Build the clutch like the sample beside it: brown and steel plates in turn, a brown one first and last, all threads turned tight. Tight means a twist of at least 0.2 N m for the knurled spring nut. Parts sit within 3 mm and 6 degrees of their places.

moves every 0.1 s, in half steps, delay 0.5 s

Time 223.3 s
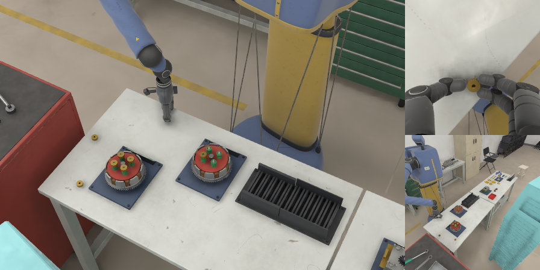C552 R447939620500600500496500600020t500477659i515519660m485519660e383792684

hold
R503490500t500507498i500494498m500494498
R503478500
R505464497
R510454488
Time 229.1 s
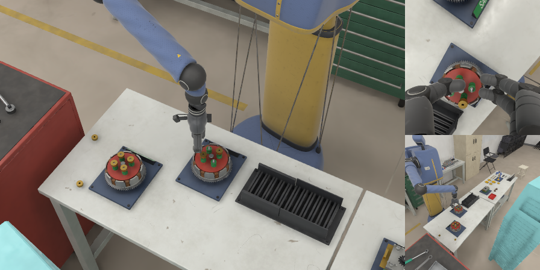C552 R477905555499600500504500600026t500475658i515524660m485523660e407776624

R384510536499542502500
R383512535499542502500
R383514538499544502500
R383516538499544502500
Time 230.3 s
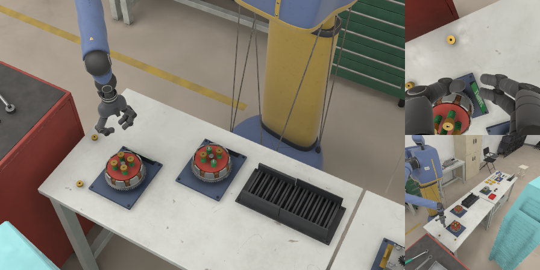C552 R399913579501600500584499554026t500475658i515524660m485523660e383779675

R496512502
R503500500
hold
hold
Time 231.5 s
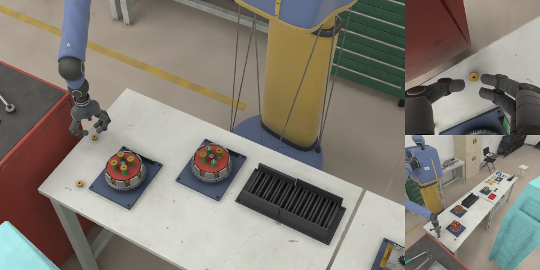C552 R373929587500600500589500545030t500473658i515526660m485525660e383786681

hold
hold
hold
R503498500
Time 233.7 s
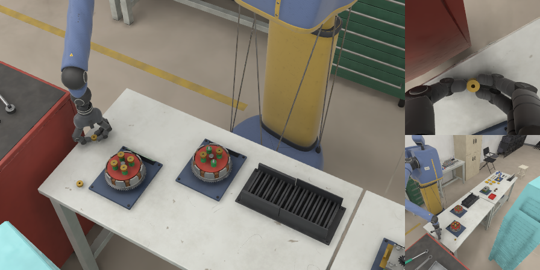C552 R373939587500600500589500545016t500478658i515517660m485517659e385792678

R584444476
R602450471
R612454468503500500500e507486464
R615458468e509486455
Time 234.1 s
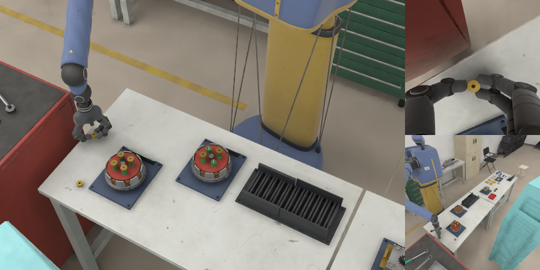C552 R375934587500600500589500545014t500480657i515517660m485516659e384789679

R615462468
R616468469
R616468466
R618470468e521502437
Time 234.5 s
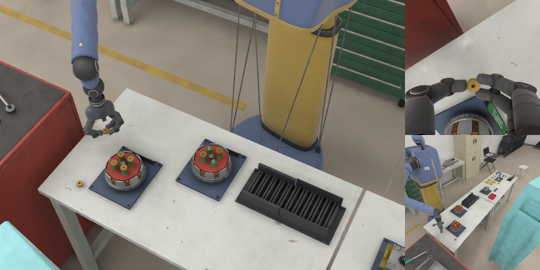C552 R391923582499600499589501545014t500480658i515517660m485516659e383785678

R618474468e524500434
R618476468e526504434
R619476466e532506427
R619478466e536492418
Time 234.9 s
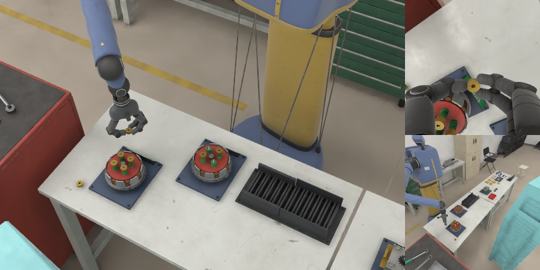C552 R415915575499600500590501545014t500480658i515517660m485516659e385783668

R619480466e542476412
R619484466e547482412
R616488469e549498419
R611494470
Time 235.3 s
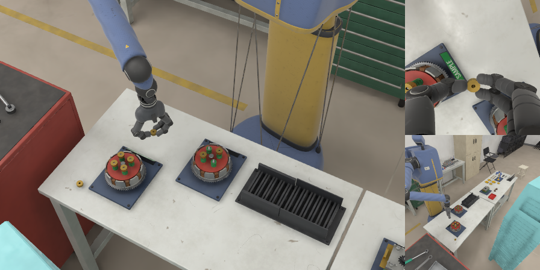C552 R440910568499600500590501545014t500480658i515517660m485516659e391783654

R601498472e552498428
R579508480e549484434
R553512487e532488459
R526510493
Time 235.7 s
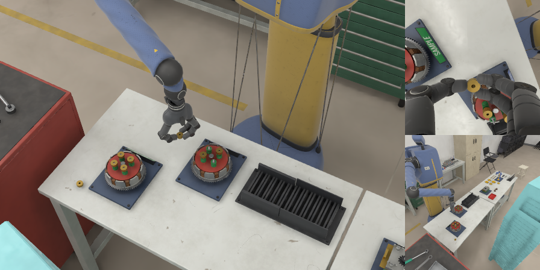C552 R466906561499600500590501545014t500480658i515517660m485516659e400780635

hold
hold
hold
R503508500
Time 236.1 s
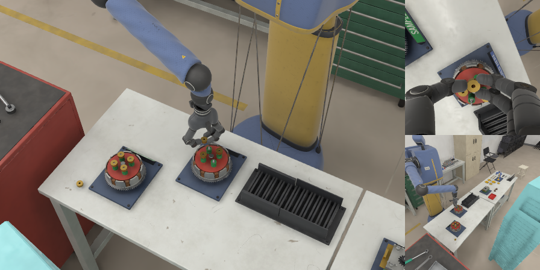C552 R486906555500600500589500545014t500480658i515517660m485516659e412779618

R503516500
R503518500
R502514501i500493497m500495499
R502512501
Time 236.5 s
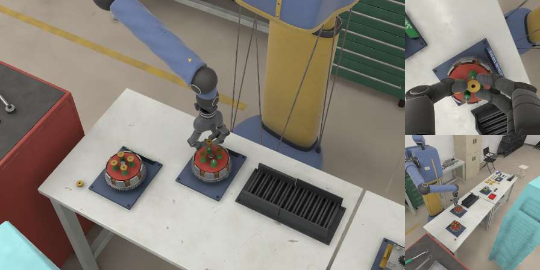C552 R490908554500600500589500545014t500480658i515517660m485516659e414779616

R503510500
hold
hold
hold
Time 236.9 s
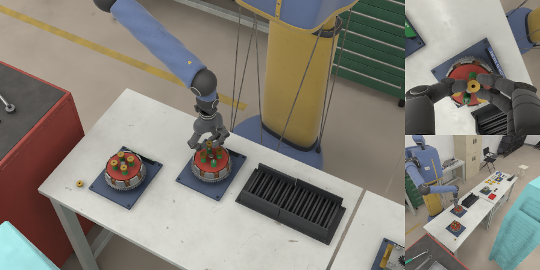C552 R490911554500600500589500545014t500480658i515517660m485516659e414781616

Rt500503499i500497498m500498499
Rt500500499i500499500m500499500
Rt500499500i500501500m500502500
Rt500498500i500503500m500503500
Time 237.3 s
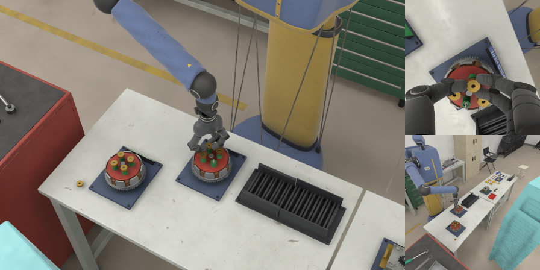C552 R490913554500600500589500545014t500479658i515516660m485516660e414783616

Rt500497500i500504500m500505500
Rt500496500i500506499m500507500
Ri500505500m500507501
Rt500499500i500503500m500506501
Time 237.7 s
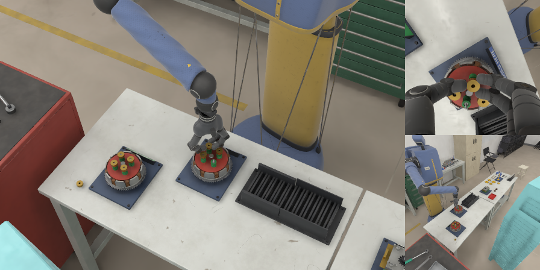C552 R490913554500600500589500545016t500478658i515517660m485516660e414783616

Rt500501500m500505500
Rm500504500
R502488501
R498468499m500501501
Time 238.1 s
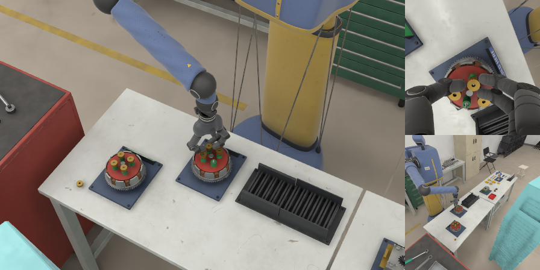C552 R490913554500600500589500545024t500475658i515522660m485521659e414783616

R481456495501500498500
R452460492m500498500
R421468486500498500500m500497500
R396474481500492500500e465462539
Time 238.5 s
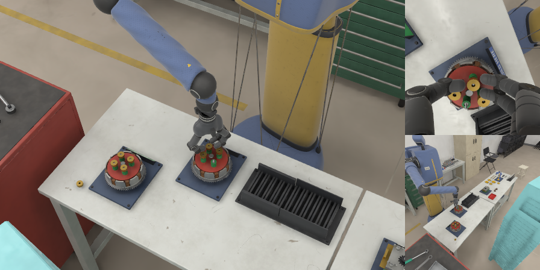C552 R490913554500600500589500545027t500475658i515524660m485526660e414783616

R384478480500488500500e467464540
R380482476499482502500
R381486477499478502500
R382492480500478500500
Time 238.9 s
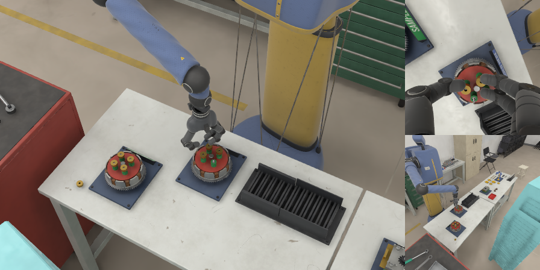C552 R483905553501600501589499545027t500475658i515524660m485526660e411778619

R379492477499478502500
R380496476499476502500e490480515
R381500477499476502500
R380502479499476502500
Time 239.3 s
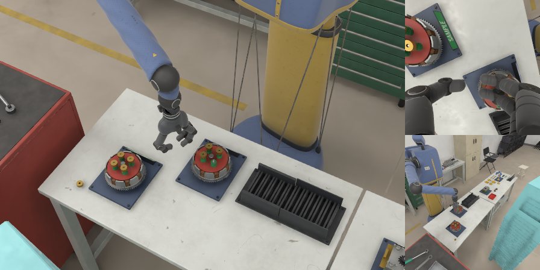C552 R460901548501600500585499553026t500475658i515524660m485524660e403770628

R380506479499478502500
R382512480499478502500
R383516478499476502500
R381522477497476503500e519514471
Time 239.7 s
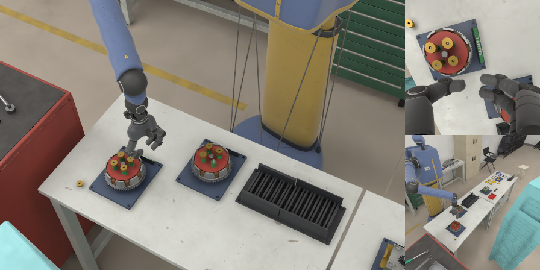C552 R430901543501600501573499569026t500475658i515524660m485524660e399766634

R386530478497480503500
R389540478497484503500
R402554481497488503500
R418566484e547596446
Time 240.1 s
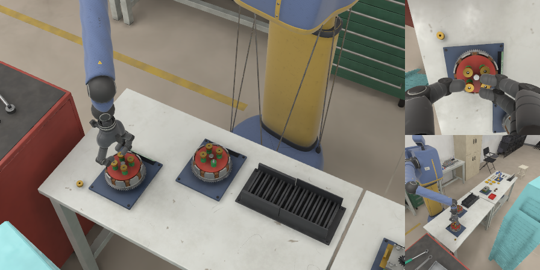C552 R403903538501600501560499580026t500475658i515524660m485524660e399765635

R445568488500498503500e556602451
R474564497e552586460
R494542501e536558475
R503516503
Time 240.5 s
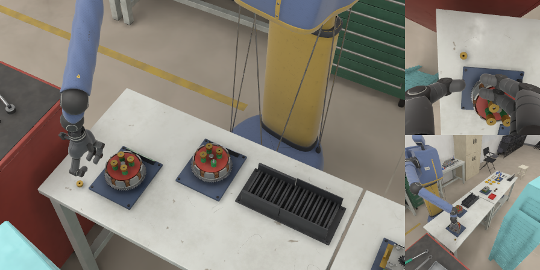C552 R377911533501600500548499588026t500475658i515524660m485524660e404770628

hold
hold
hold
hold
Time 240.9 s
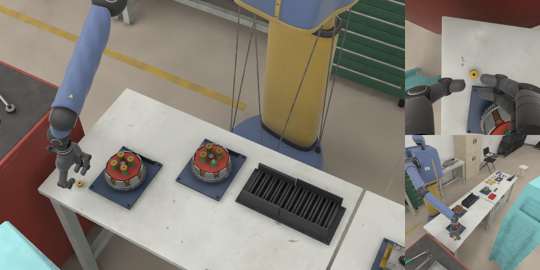C552 R366925531501600501546499589026t500475658i515524660m485524660e413787619

hold
hold
hold
R505514504499500502500t500495500i500505500m500505500
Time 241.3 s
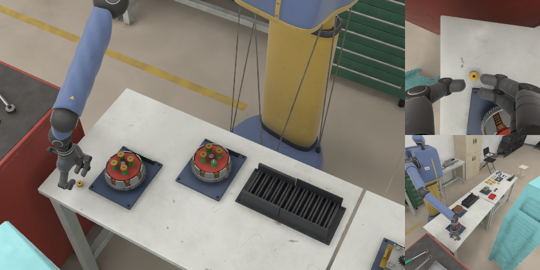C552 R366927531500600500546500589026t500475658i515524660m485524660e414789619

R505532507t500494500i500506500m500506500
R505540507
R503536503
R503530503
R506526502
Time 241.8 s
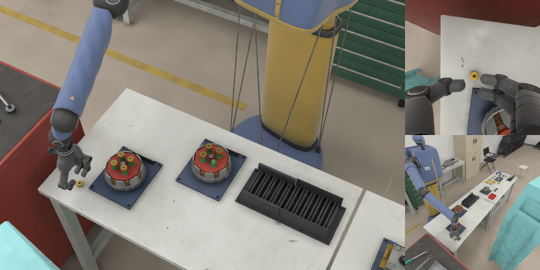C552 R366927531500600500546500589026t500475658i515524660m485524660e414789618

hold
R505502504
R505496504
hold
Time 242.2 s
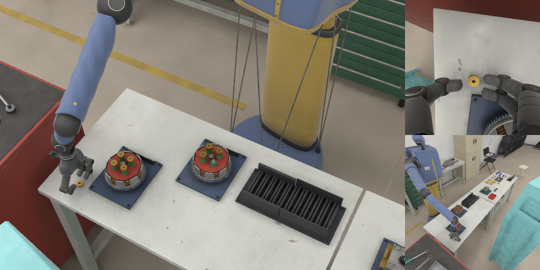C552 R366935531500600500546500589037t500469658i515529660m485529660e417796617

hold
hold
hold
R503496505
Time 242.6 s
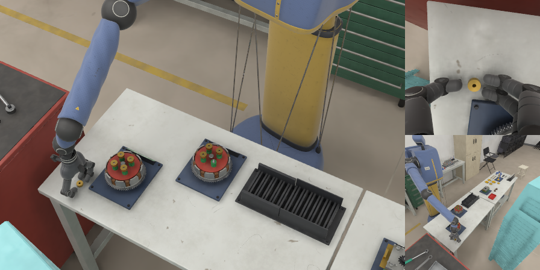C552 R366939531500600500546500589038t500469658i515530660m485530660e419799616

hold
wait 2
Rt500506500i500495500m500495500
hold
Ri500495500m500495500
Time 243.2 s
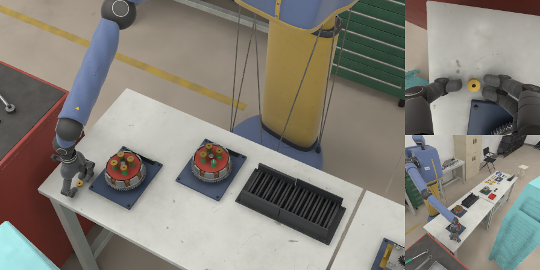C552 R366939531500600500546500589038t500469658i515530660m485530660e419799616

Rt500503500i500495500m500495500
Ri500495500m500495500
R505496504t500502500i500495500m500495500
Rt500503500i500495500m500495500
Rt500503500i500495500m500495500
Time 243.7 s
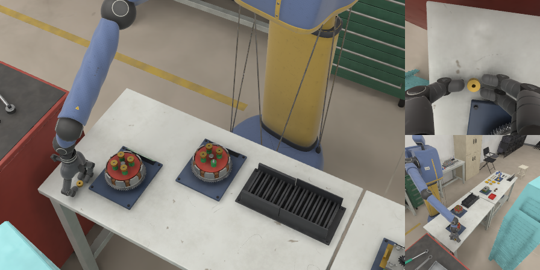C552 R366939531500600500546500589029t500474658i515526660m485526660e419799616

Rt500504500i500495500m500495500
Rt500499500i500500499m500499500
Rt500502498i500499498m500498498
Rt500505497i500497498m500496497
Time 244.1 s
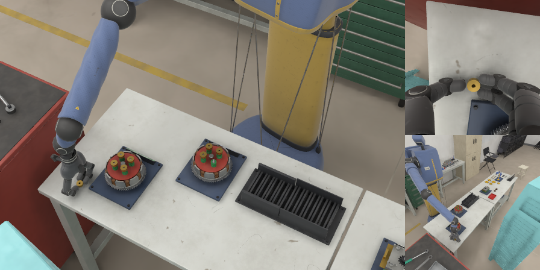C552 R366939532500600500546500589021t500476658i515520660m485520660e419799616

Rt500507496i500495498m500495497
Rt500504498i500497499m500497498
R505488504t500504499i500496499m500496499
R505474504
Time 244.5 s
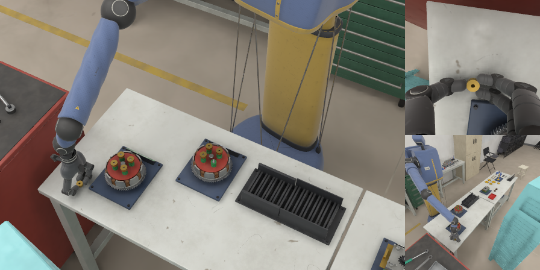C552 R366939532500600500546500589017t500477659i515517660m485517661e419799616

R506458505
R510442503
R525424505t500506498i500495499m500494498
R545408506i500495498
